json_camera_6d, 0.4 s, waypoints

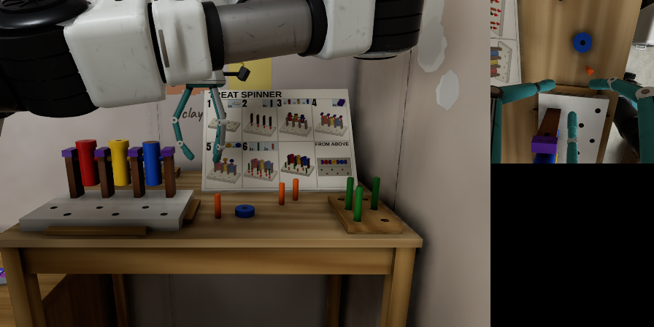R -83 -20 714, 0 97 24, -43 22 -88, 57, tips 0 -36 199, 31 17 200, -30 17 199. Camera 287, -1 -97 -24
{"arm": {"position": [-0.083, -0.020, 0.714], "rotation": [0.905, 0.100, -0.414, -0.426, 0.223, -0.877], "gripper": 0.057, "thumb": [0.000, -0.036, 0.199], "index": [0.031, 0.017, 0.200], "middle": [-0.030, 0.017, 0.199]}}

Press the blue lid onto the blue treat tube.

{"arm": {"position": [-0.001, 0.070, 0.719], "rotation": [0.817, 0.129, -0.563, -0.577, 0.202, -0.791], "gripper": 0.057, "thumb": [0.000, -0.036, 0.199], "index": [0.030, 0.018, 0.200], "middle": [-0.030, 0.017, 0.199]}}
